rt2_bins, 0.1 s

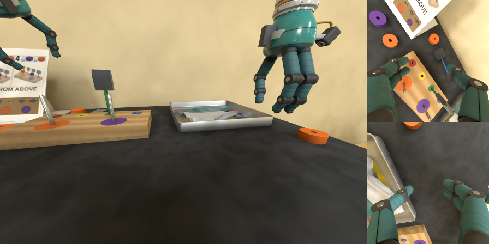R 456 -188 111, 1 1 -100, -100 0 -1, 61, tips 0 -39 146, 12 39 147, -12 39 147. L 565 403 212, 49 22 -85, 82 -44 36, 76, tips 0 48 146, 12 -46 147, -12 -46 147. Base. Head 0 20. Camera 192 0 158, 94 0 -34, 0 -100 0

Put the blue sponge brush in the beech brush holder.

0 128 128 128 128 128 128 132 128 128 128 128 128 128 128 128 128 128 128 128 128 128 128 100 128 128 128 128 128 128 128 128 128 127 141 126 128 128
